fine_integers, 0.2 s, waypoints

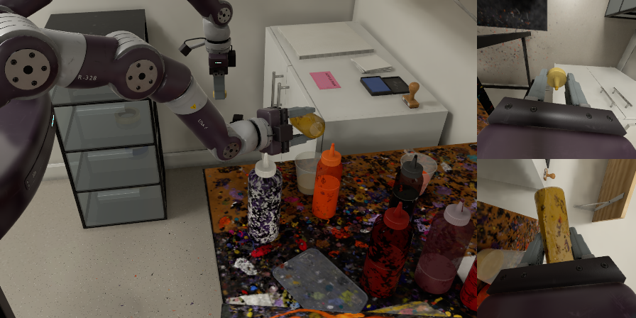R 678 114 128, 91 38 -14, -1 37 93, 49. L 512 404 70, 1 0 -100, 12 99 0, 37. Camera 390 -728 683, 12 79 -60, 99 -15 0
67762,11381,12821,7475,17110,11696,4935,51209,40388,7030,1867,31306,52,3660

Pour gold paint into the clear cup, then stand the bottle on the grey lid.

67828,11270,12585,7173,17475,11101,3985,50982,37777,6751,2687,31255,36,2641
